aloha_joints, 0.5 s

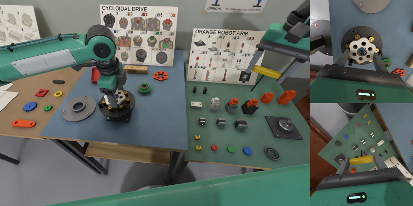R joints 122 76 -94 124 -68 108 -87, 408 -376 237, 1 1 -100, 67 74 1, 71. L joints 92 32 -84 113 94 -96 -23, 500 81 106, 0 0 -100, 97 -24 0, 75. Torso joints 505. Base. Camera 131 -12 491, 63 -9 -77, -14 -99 0
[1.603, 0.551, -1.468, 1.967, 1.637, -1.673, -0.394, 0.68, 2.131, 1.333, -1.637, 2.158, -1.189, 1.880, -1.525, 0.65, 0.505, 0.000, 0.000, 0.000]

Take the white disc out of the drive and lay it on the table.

[1.620, 0.549, -1.451, 1.964, 1.661, -1.691, -0.392, 0.59, 2.131, 1.333, -1.637, 2.158, -1.189, 1.880, -1.524, 0.56, 0.505, 0.000, 0.000, 0.000]
